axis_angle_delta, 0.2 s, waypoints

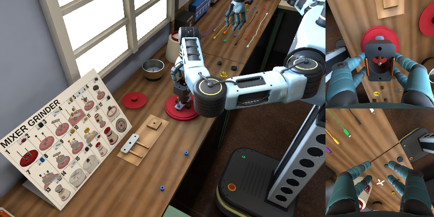R 430 -355 201, 0 0 -100, -83 56 0, 36, tips 19 -26 131, 19 26 131, -19 26 131, -19 -26 131. L 470 165 152, 0 0 -100, 98 -17 0, 51, tips 19 33 130, 19 -34 131, -19 -33 131, -19 34 131. Base. Camera 148 926 815, 35 -62 -70, -87 -49 0

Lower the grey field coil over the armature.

right position: 0.0 0.0 0.0; gripper: 3.6; thumb: 0.0 0.0 0.0; index: 0.0 0.0 0.0; middle: 0.0 0.0 0.0; ring: 0.0 0.0 0.0
left position: 0.0 0.0 -0.5; rotation: -0.28 -0.96 0.10 0.1; gripper: 3.6; thumb: 0.0 -3.1 -1.1; index: 0.0 4.7 -2.2; middle: 0.0 4.7 -2.2; ring: 0.0 -4.7 -2.2
base: 0.0 0.0 0.0
